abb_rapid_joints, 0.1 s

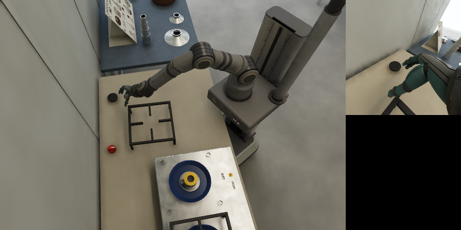R joints 25 49 -7 86 106 -25 -28, 536 -362 98, 50 -13 -85, -26 -97 0, 74, tips 13 -4 105, 18 83 105, 3 82 106. Torso joints 580. Base. Camera 765 376 1181, -30 -39 -87, -78 63 -2
MoveAbsJ [25.0,48.9,-7.1,86.5,106.4,-25.3,-28.4], vmax, fine, tool0;
g_MoveTo 74.1;
Set_thumb [12.6,-4.1,104.5];
Set_index [18.1,83.0,105.3];
Set_middle [3.5,82.1,105.6];
Set_torso [580.1];
Set_base [0.0,0.0,0.0];

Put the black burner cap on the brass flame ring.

MoveAbsJ [31.0,58.4,-5.6,74.3,109.4,-25.4,-33.0], vmax, fine, tool0;
g_MoveTo 73.9;
Set_thumb [12.7,-3.5,104.5];
Set_index [18.0,83.0,105.4];
Set_middle [3.5,82.3,105.5];
Set_base [-0.1,-0.1,0.0];
